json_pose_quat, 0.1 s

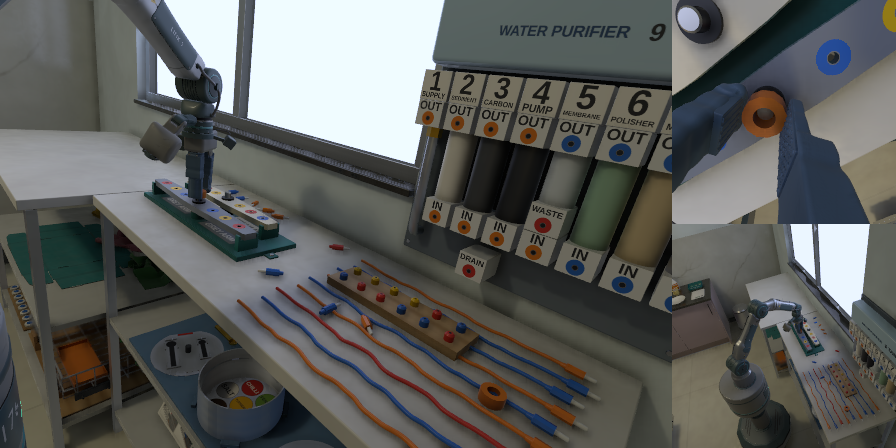R 460 429 918, 0 0 -100, -58 -82 0, 30. Base. Camera 292 -493 1197, 50 80 -33, 87 -48 15
{"arm": {"position": [0.460, 0.429, 0.918], "rotation": [0.001, 0.953, -0.302, 0.000], "gripper": 0.030}, "base": [0.000, 0.000, 0.000]}

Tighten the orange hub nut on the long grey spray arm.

{"arm": {"position": [0.456, 0.434, 0.918], "rotation": [0.000, 0.858, -0.514, 0.000], "gripper": 0.020}}
